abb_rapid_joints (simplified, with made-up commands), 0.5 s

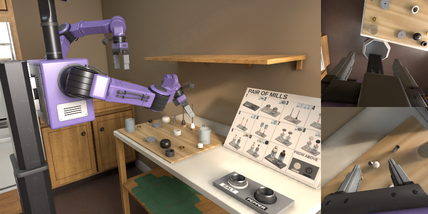R joints 69 14 112 65 -110 -107 -70, 682 -120 109, 42 -26 -87, -52 -85 0, 66. L joints 146 34 66 106 100 109 -153, 401 101 381, 0 0 -100, 0 -100 0, 94. Torso joints 733. Base. Camera -198 -1058 475, 57 79 -24, 80 -60 -5
T_ROB_R: MoveAbsJ [68.8,13.7,111.6,64.7,-110.2,-107.2,-69.6], v10, fine, tool0;
T_ROB_R: g_MoveTo 66.1;
T_ROB_L: MoveAbsJ [145.6,33.9,65.7,106.2,100.4,108.6,-152.8], v10, fine, tool0;
T_ROB_L: g_MoveTo 94.0;
Set_torso [732.6];
Set_base [0.0,0.0,0.0];

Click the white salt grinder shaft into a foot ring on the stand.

T_ROB_R: MoveAbsJ [69.1,13.2,111.2,63.9,-110.9,-106.7,-68.7], v10, fine, tool0;
